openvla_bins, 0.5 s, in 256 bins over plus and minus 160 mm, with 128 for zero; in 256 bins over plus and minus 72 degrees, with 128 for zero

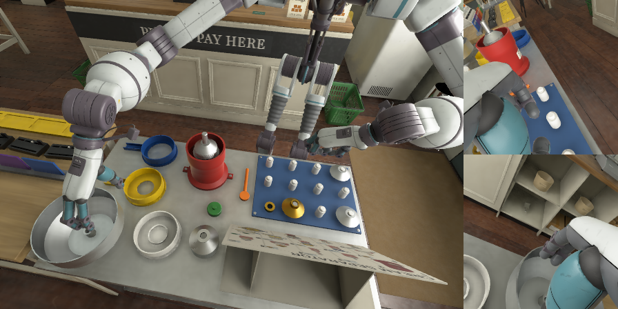R -342 131 601, -3 64 77, -34 71 -61, 107, tips 21 -6 153, 30 121 154, 6 121 155. L 309 -2 774, 0 49 87, 98 16 -9, 18, tips 24 -32 133, 25 -85 135, 9 -54 93. Camera 712, 3 -64 -77

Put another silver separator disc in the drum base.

128 128 128 128 128 128 228 128 128 128 128 128 128 128 128 128 201 155 160 127 130 130 38 128 128 128 128 128 128 128 128 128
